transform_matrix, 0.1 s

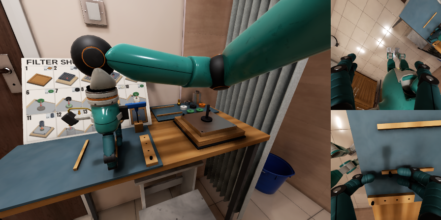R 423 -184 24, 3 -1 -100, 84 -54 3, 44, tips 0 -31 130, 12 30 131, -12 30 131. L 342 184 389, 0 0 -100, 0 -100 0, 126, tips 0 75 145, 12 -74 147, -12 -74 147. Base. Head -52 22. Camera 165 -73 250, 58 -73 -37, -78 -62 0
right matrix: 0.544 0.839 0.028 0.423 0.839 -0.544 -0.014 -0.184 0.003 0.031 -1.000 0.024; gripper: 0.044; thumb: 0.000 -0.031 0.130; index: 0.012 0.030 0.131; middle: -0.012 0.030 0.131
left matrix: 1.000 0.000 -0.004 0.342 0.000 -1.000 0.000 0.184 -0.004 0.000 -1.000 0.389; gripper: 0.126; thumb: 0.000 0.075 0.145; index: 0.012 -0.074 0.147; middle: -0.012 -0.074 0.147
base: 0.000 0.000 0.000
head: -0.900 0.383

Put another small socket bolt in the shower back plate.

right matrix: 0.544 0.839 0.016 0.425 0.839 -0.544 -0.013 -0.187 -0.002 0.020 -1.000 0.028
